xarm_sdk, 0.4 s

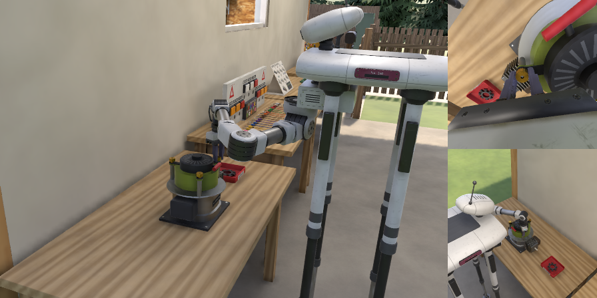R 566 38 228, 1 0 -100, 42 91 0, 24. Base. Camera -17 1576 850, 32 -89 -33, -94 -35 3
arm.set_servo_cartesian([565.9, 37.8, 228.4, 179.7, 0.3, 155.3])
arm.set_gripper_position(185)
base.move(0.0, 0.0, 0.0)

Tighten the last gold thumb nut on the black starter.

arm.set_servo_cartesian([566.6, 37.0, 228.3, 179.7, 0.3, 153.8])
arm.set_gripper_position(305)
